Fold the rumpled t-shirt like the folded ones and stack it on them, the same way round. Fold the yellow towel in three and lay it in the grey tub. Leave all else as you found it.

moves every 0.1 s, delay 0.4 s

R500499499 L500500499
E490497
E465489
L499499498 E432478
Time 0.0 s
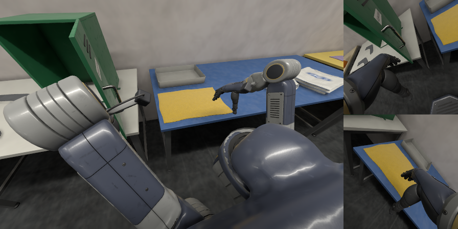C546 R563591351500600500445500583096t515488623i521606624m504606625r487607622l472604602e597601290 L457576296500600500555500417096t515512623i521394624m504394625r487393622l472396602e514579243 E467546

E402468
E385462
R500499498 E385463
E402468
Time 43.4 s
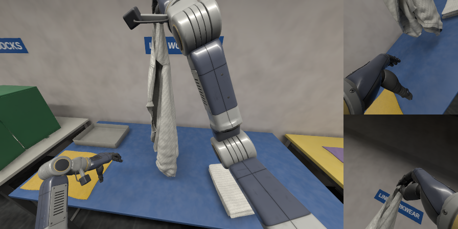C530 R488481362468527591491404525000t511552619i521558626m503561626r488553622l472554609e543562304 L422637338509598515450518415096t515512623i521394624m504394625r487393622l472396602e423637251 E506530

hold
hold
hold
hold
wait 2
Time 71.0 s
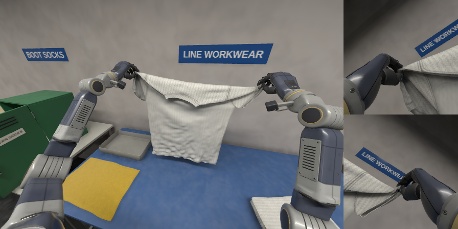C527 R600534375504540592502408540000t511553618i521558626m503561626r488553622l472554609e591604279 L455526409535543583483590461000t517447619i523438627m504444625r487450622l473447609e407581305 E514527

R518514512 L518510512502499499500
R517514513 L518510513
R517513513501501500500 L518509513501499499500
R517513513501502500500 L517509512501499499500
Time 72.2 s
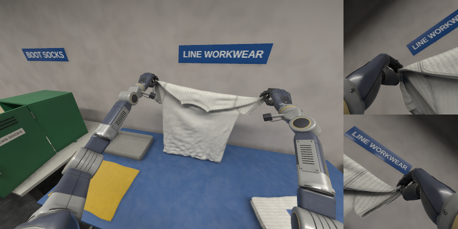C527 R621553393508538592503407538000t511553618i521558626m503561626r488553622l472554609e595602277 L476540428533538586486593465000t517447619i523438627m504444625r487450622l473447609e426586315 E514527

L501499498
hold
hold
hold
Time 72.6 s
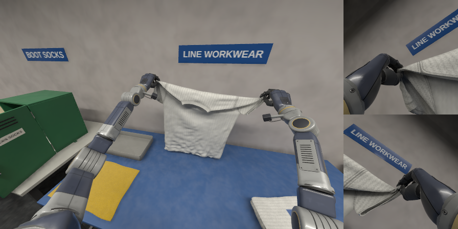C527 R621553393509538592504407537000t511553618i521558626m503561626r488553622l472554609e595602277 L476540428534537587487593465000t517447619i523438627m504444625r487450622l473447609e426586315 E514527

E499502
E486515
E464538
E446557
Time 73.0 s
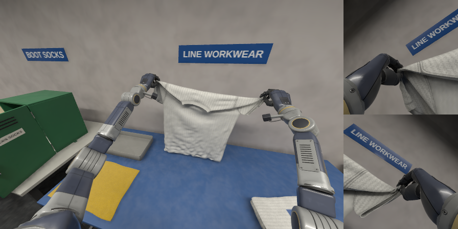C527 R621553394509538592504407538000t511553618i521558626m503561626r488553622l472554609e595602277 L476540428534537587486593465000t517447619i523438627m504444625r487450622l473447609e426586315 E514527

E447557
E465538
hold
hold
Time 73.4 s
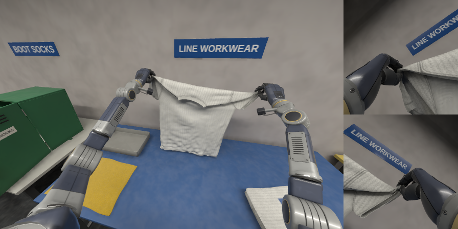C533 R606551404501538593500407538000t511553618i521558626m503561626r488553622l472554609e590600285 L459537426526537589490593464000t517447619i523438627m504444625r487450622l473447609e419583308 E509532

hold
hold
hold
hold
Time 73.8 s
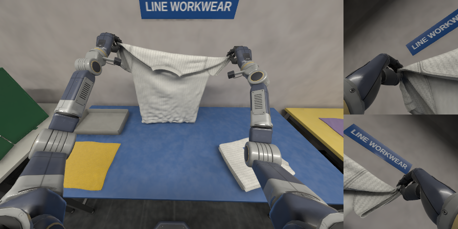C542 R577546419486538592495407537000t511553618i521558626m503561626r488553622l472554609e580596299 L428533418512537592495593463000t517447619i523438627m504444625r487450622l473447609e407579296 E500542

hold
hold
hold
hold
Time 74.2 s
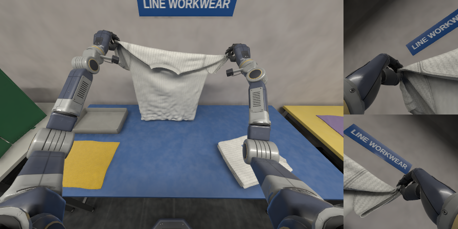C542 R577546419486538592495407537000t511553618i521558626m503561626r488553622l472554609e579595299 L428533418512537592495593463000t517447619i523438627m504444625r487450622l473447609e407579296 E500542

hold
hold
hold
hold
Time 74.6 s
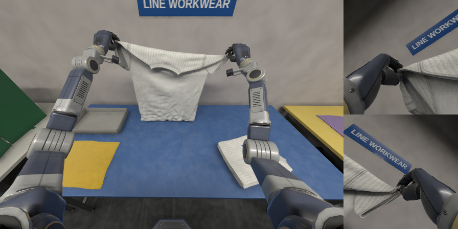C542 R577546419486538592495407537000t511553618i521558626m503561626r488553622l472554609e579595299 L428533418512537592495593463000t517447619i523438627m504444625r487450622l473447609e407579296 E500542

hold
hold
hold
hold
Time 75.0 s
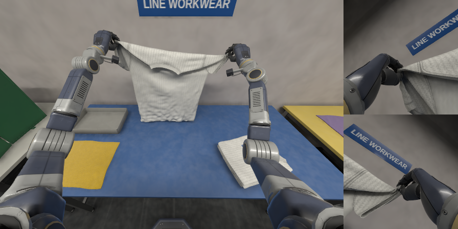C542 R577546419486538592495407537000t511553618i521558626m503561626r488553622l472554609e579595299 L428533418512537592495593463000t517447619i523438627m504444625r487450622l473447609e407579296 E500542

hold
hold
hold
R500505492499499500500 L500506491499501500500
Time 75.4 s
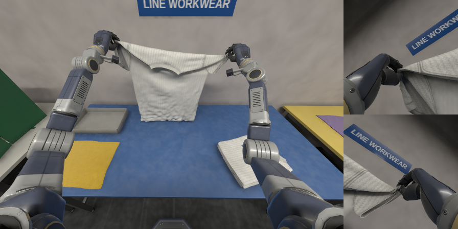C542 R577546419486538592495407537000t511553618i521558626m503561626r488553622l472554609e579595299 L428533418512537592495593463000t517447619i523438627m504444625r487450622l473447609e407579296 E500542

R500511487 L500512484498501500500
R499513485498499499500 L500515482498501500500
R499512485498499499500 L500515483498501501500
R500513485498499500500 L500515483498501501500
R500514486498499500500 L500515483498502500500
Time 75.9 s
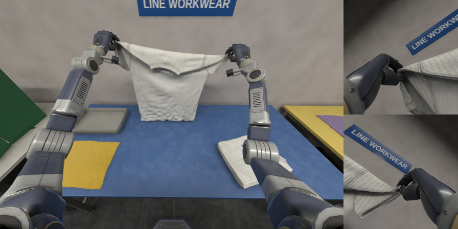C542 R577548417486539591494408538000t511553618i521558626m503561626r488553622l472554609e580598297 L428535416512538591495592462000t517447619i523438627m504444625r487450622l473447609e405583294 E500542

R500513486498499500500 L500515484498502500500
R499513485497498499500 L500515484497501500500
R500512483497498499500 L501514481497501501500e492509487
R500511481497499500500 L500512478497502501500e491509485
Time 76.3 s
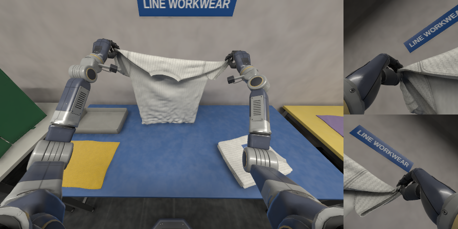C542 R577555411485541590493409541000t511553618i521558626m503561626r488553622l472554609e580605293 L428542409513541590494591459000t517447619i523438627m504444625r487450622l473447609e403590289 E500542

R500510479497499500500 L500512477497502500500e494511486
R501511479497499499500 L500512478497501500500
R500511479497499499500 L500513478497501501500
R500511480497499499500 L501513478497501501500
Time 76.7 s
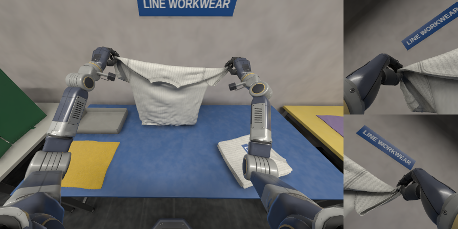C542 R576561405483545588491411544000t511553618i521558626m503561626r488553622l472554609e580610288 L428550401514545588492589456000t517447619i523438627m504444625r487450622l473447609e400596282 E500542

R500511480497499500500 L501512478497501501500
R500511479497499500500 L500512478497502500500
R501511479497499499500 L500512478497502500500
R500511480497499499500 L500512478497501501500
